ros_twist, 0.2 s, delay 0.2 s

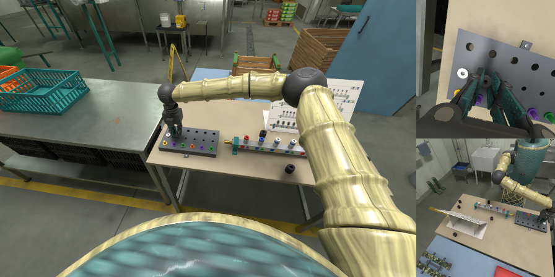R 666 259 32, 0 0 -100, 0 -100 0, 17. Base. Camera 129 12 619, 66 10 -74, 15 -99 0

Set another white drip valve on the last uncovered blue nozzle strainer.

twist: {linear: {x: -0.002, y: -0.232, z: 0.061}, angular: {x: 0.00, y: 0.00, z: 0.00}}
gripper: {position: 0.009}
cmd_vel: {linear: {x: 0.000, y: 0.000}, angular: {z: 0.00}}
